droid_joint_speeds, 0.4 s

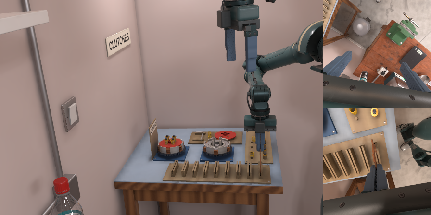R joints 51 59 -79 133 59 -87 6, 292 -207 106, 1 -1 -100, -92 39 -1, 2. L joints 139 22 -127 58 -45 103 -154, 516 213 537, 0 0 -100, 0 100 0, 110. Torso joints 501. Base. Camera 823 1022 724, -14 -94 -31, -98 18 -9

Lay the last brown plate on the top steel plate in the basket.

[0.15, 0.13, 0.10, 0.19, -0.08, -0.14, 0.02, 1.00, 0.00, 0.00, 0.00, 0.00, 0.00, 0.00, 0.00, 0.00, 0.000, 0.000, 0.000, 0.000]
